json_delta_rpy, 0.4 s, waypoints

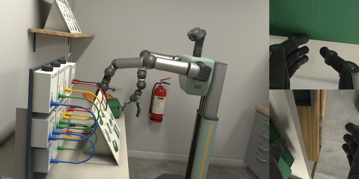R 491 -33 868, 27 23 -94, -96 -5 -29, 114, tips 0 -66 146, 23 66 146, 0 66 147, -23 66 147. L 748 13 949, 27 -4 -96, -11 99 -7, 21, tips 0 20 145, 23 -19 147, 0 -18 146, -23 -18 147. Base. Camera 612 1803 1451, -7 -97 -21, -99 4 13

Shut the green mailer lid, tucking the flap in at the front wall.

{"right": {"position": {"x": 14.9, "y": -1.0, "z": 48.0}, "rotation": {"roll": -0.5, "pitch": 5.9, "yaw": 0.8}, "grip": 0.97, "thumb": {"thumb_x": 0.0, "thumb_y": -9.3, "thumb_z": -3.2}, "index": {"index_x": 0.0, "index_y": -0.4, "index_z": -0.1}, "middle": {"middle_x": 0.0, "middle_y": 0.2, "middle_z": 0.0}, "ring": {"ring_x": 0.0, "ring_y": -0.5, "ring_z": -0.4}}, "left": {"position": {"x": -0.7, "y": 2.3, "z": -7.4}, "rotation": {"roll": 1.0, "pitch": 0.1, "yaw": -0.1}, "thumb": {"thumb_x": 0.0, "thumb_y": 0.3, "thumb_z": -0.1}, "index": {"index_x": 0.0, "index_y": 3.0, "index_z": 1.0}, "middle": {"middle_x": 0.0, "middle_y": 0.5, "middle_z": 0.0}, "ring": {"ring_x": 0.0, "ring_y": 0.1, "ring_z": 0.0}}, "base": {"forward": -0.3, "left": -0.1, "turn_left": 0.0}}
